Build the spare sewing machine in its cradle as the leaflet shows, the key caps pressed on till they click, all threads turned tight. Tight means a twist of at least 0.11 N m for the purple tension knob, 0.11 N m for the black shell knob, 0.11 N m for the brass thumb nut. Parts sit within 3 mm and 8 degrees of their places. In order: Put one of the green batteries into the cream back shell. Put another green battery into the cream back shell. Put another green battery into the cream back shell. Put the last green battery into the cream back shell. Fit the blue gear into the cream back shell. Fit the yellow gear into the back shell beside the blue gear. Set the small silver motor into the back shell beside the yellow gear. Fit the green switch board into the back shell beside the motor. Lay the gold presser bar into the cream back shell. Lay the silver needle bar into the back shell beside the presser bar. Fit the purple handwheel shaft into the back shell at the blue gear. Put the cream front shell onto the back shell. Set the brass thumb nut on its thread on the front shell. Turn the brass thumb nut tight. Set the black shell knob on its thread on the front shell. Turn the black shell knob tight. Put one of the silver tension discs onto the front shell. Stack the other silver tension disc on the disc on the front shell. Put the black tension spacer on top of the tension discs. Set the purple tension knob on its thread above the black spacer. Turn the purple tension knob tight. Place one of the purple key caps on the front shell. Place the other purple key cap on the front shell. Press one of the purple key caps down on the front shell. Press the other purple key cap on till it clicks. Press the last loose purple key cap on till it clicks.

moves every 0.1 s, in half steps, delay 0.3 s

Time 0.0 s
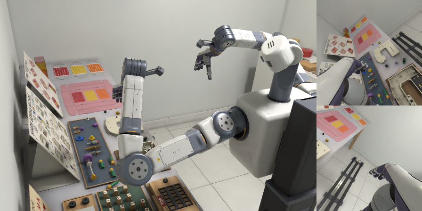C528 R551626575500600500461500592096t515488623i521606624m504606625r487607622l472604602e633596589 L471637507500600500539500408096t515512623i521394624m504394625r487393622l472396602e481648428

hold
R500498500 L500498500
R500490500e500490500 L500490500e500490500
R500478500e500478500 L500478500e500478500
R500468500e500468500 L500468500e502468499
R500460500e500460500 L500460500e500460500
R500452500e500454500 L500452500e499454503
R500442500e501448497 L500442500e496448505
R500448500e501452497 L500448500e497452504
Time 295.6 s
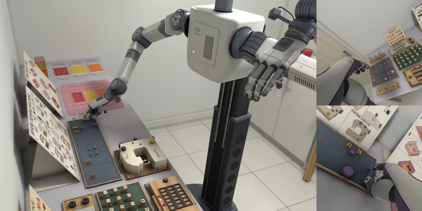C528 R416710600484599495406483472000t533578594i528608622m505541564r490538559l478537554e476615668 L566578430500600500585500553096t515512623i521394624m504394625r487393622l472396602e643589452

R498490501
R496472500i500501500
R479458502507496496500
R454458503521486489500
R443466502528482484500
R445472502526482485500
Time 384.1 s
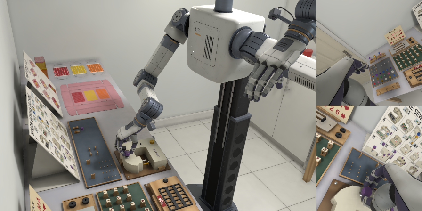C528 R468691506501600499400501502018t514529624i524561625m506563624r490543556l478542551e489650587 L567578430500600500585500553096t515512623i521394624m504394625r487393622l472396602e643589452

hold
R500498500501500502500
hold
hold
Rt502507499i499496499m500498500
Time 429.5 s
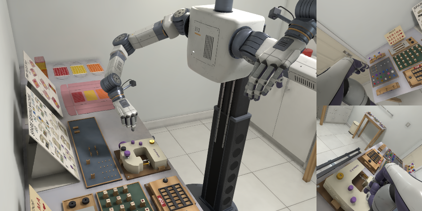C528 R472673531507600495561492421000t521544580i517547624m506543574r490540566l478539560e451610629 L567577430500600500585500553096t515512623i521394624m504394625r487393622l472396602e643589452

hold
hold
hold
hold
hold
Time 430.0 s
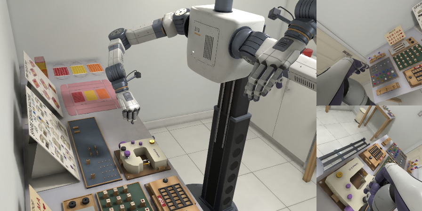C528 R472669531499600502561502421000t521544580i517547624m506543574r490540566l478539560e450608627 L567577430500600500585500553096t515512623i521394624m504394625r487393622l472396602e643589452

R502502499
hold
hold
hold
R499524503493500490500
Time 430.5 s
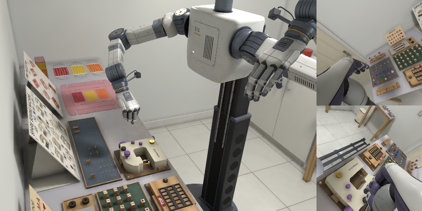C528 R472669530499600502561502421000t521544580i517547624m506543574r490540566l478539560e450608627 L567578430500600500585500553096t515512623i521394624m504394625r487393622l472396602e643589452

R498550505485500480500
R496580509477500469500
R492594511470500464500
R494584510475502468500
R496562505482502478500
R500538500
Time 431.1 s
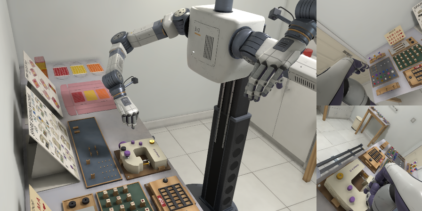C528 R472680531514599491561484422000t521544580i517547624m506543574r490540566l478539560e456619631 L567578430500600500585500553096t515512623i521394624m504394625r487393622l472396602e643589452

R500526500
R500514500
hold
hold
hold
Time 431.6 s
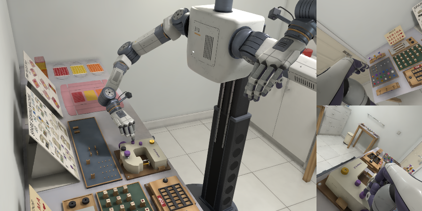C528 R472692531527594480557468424000t521544580i517547624m506543574r490540566l478539560e461627631 L567578430500600500585500553096t515512623i521394624m504394625r487393622l472396602e643589452

hold
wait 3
R500498500
hold
hold
hold
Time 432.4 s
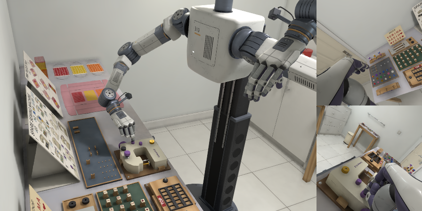C528 R472692532527594480557468424000t521544580i517547624m506543574r490540566l478539560e461627631 L566578430500600500585500553096t515512623i521394624m504394625r487393622l472396602e643589452

R498504501
R499510503
R499514503
R500516504
R500520504500500500500
R500526504
R500530504i500501500
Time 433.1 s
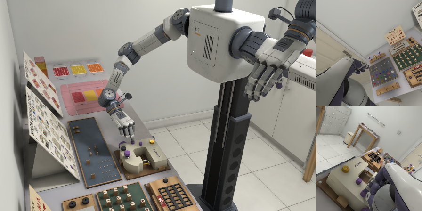C528 R472693532527594480557468424000t521544580i517548624m506543574r490540566l478539560e461627631 L567578430500600500585500553096t515512623i521394624m504394625r487393622l472396602e643589452

R500536504
R500540504
R501542506i499501500
R501544506
R499546507
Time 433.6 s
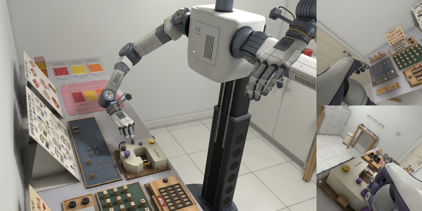C528 R472693532528594478556466425000t521544580i518547624m506543574r490540566l478539560e462628631 L567577430500600500585500553096t515512623i521394624m504394625r487393622l472396602e643589452

hold
hold
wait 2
R497506499
R501504502i499502501
R506490499i499502501
